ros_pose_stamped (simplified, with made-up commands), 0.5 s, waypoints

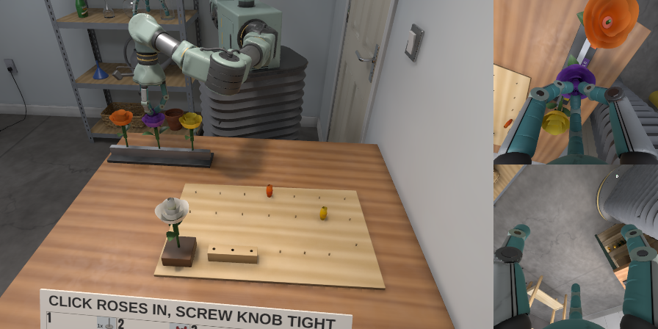R 347 -401 343, 0 0 -100, 0 100 0, 142, tips 0 -82 147, 71 41 147, -71 41 147. L 446 292 193, 8 0 -100, 50 -87 4, 9, tips 0 13 146, 11 -6 146, -11 -7 145. Base. Camera 492 1307 672, -28 -76 -58, -94 34 0
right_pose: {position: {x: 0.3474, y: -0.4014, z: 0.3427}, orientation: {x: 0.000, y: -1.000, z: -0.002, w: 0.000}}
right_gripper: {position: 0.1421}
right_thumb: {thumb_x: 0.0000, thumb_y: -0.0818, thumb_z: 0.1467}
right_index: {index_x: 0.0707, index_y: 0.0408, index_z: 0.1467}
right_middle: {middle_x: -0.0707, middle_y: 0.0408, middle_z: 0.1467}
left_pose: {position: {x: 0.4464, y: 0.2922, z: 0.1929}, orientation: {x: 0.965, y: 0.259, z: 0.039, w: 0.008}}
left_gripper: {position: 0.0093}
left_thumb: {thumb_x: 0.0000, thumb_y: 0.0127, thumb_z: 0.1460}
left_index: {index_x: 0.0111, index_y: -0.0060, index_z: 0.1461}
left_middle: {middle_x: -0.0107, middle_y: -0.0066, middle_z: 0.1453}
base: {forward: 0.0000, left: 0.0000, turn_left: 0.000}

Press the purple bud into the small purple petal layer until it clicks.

right_pose: {position: {x: 0.3489, y: -0.3999, z: 0.3429}, orientation: {x: 0.000, y: -1.000, z: -0.001, w: 0.000}}
left_pose: {position: {x: 0.4458, y: 0.2940, z: 0.2018}, orientation: {x: 0.965, y: 0.259, z: 0.034, w: 0.006}}
left_gripper: {position: 0.0000}
left_thumb: {thumb_x: 0.0000, thumb_y: -0.0023, thumb_z: 0.1380}
left_index: {index_x: -0.0091, index_y: 0.0041, index_z: 0.1333}
left_middle: {middle_x: 0.0073, middle_y: 0.0049, middle_z: 0.1336}
